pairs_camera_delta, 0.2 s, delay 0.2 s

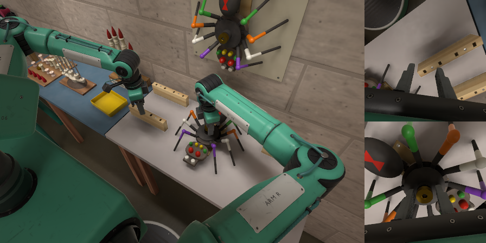R 104 24 880, 8 64 77, 21 74 -64, 39. L -162 -56 890, 9 63 77, -22 -74 63, 40. Base. Camera 801, -8 -64 -76

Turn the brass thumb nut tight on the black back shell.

R: position x=+0 y=-1 z=+0 rotation rx=-4.5 ry=-35.2 rz=-41.8 | L: position x=+0 y=+0 z=+0 rotation rx=+0.1 ry=+0.0 rz=+0.0 | base forward=+0 left=+0 turn_left=+0.0
